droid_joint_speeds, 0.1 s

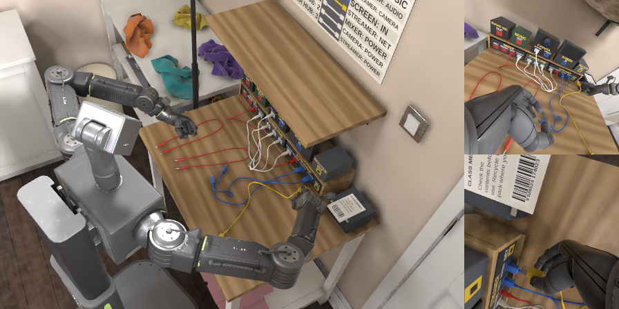R joints 80 56 -101 81 109 -35 142, 631 -251 69, 63 74 -25, -12 -23 -97, 12, tips 14 27 104, 20 51 105, 5 50 105, -9 35 50, -18 34 45. L joints 92 74 -101 128 96 -32 79, 430 122 193, -22 -86 -47, -91 1 41, 10, tips 15 -23 91, 15 -55 91, 6 -37 63, -8 -34 55, -18 -33 50. Torso joints 667. Base. Camera -209 -679 1395, 45 42 -78, 72 -69 4

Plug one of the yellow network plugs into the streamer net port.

[-0.23, -0.26, 0.20, -0.54, 0.26, -0.07, -0.42, 1.00, 0.006, 0.010, -0.003, 0.000, 0.000, 0.000, 0.000, 0.000, 0.000, 0.000, 0.000, 0.000, 0.000, 0.000, 0.000, 0.00, 0.00, 0.00, 0.01, 0.00, 0.00, 0.00, 0.87, 0.000, 0.000, 0.000, 0.000, 0.000, 0.000, 0.000, 0.000, 0.000, 0.000, 0.000, 0.000, 0.000, 0.000, 0.000, 0.000, 0.000, 0.000, 0.00]
